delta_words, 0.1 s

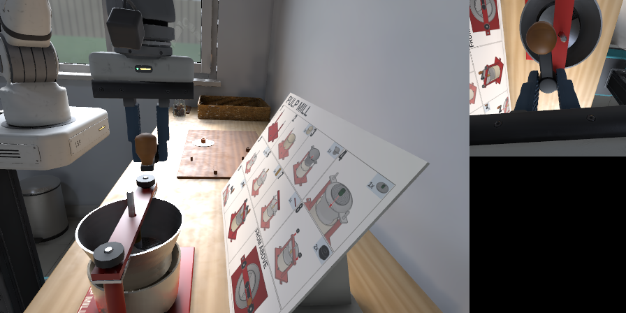R -106 128 338, 0 100 1, -97 0 -23, 21. Base. Camera 1202, 2 36 93, 100 -6 0

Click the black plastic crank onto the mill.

R left 9 up 2 near 42 tipnear 1 cw 7 close 21 B500500500
